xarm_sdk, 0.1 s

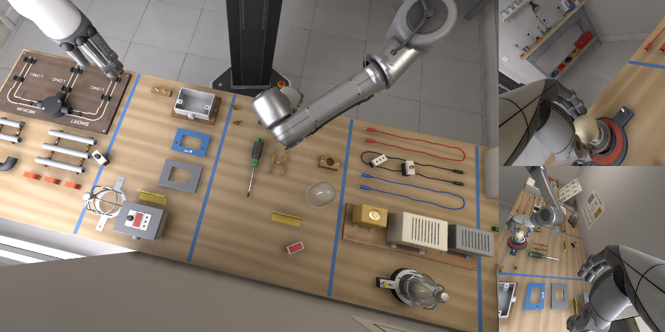R 513 -335 1240, 0 0 -100, 71 71 0, 68, tips 12 9 134, 26 92 135, 7 93 136, -11 44 71. L 490 88 941, -1 1 -100, 83 -56 -1, 51, tips 13 -17 134, 26 -84 135, 7 -84 135, -11 -43 71. Base. Camera 865 -52 1675, -27 2 -96, 2 100 2
right.set_servo_cartesian([512.8, -334.7, 1240.3, 180.0, 0.1, 135.0])
right.set_gripper_position(555)
right.move_thumb(11.7, 8.8, 133.8)
right.move_index(26.1, 92.5, 135.5)
right.move_middle(7.0, 93.0, 135.7)
right.move_ring(-10.7, 43.6, 71.3)
left.set_servo_cartesian([489.9, 87.6, 940.5, -179.4, 0.0, 55.8])
left.set_gripper_position(422)
left.move_thumb(13.0, -16.6, 134.1)
left.move_index(25.7, -84.1, 135.3)
left.move_middle(7.2, -84.5, 135.1)
left.move_ring(-10.8, -43.2, 71.1)
base.move(0.0, 0.0, 0.0)

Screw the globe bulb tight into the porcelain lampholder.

right.set_servo_cartesian([512.7, -334.8, 1240.4, 180.0, 0.1, 135.0])
right.set_gripper_position(559)
right.move_thumb(12.0, 8.1, 133.8)
right.move_index(26.1, 92.6, 135.5)
right.move_middle(7.0, 93.1, 135.7)
right.move_ring(-10.8, 43.3, 70.6)
left.set_servo_cartesian([489.7, 88.2, 939.3, -179.9, 0.0, 80.6])
left.set_gripper_position(425)
left.move_thumb(12.7, -16.7, 134.0)
left.move_index(25.7, -84.2, 135.4)
left.move_middle(7.2, -84.4, 135.2)
left.move_ring(-10.8, -43.2, 71.2)
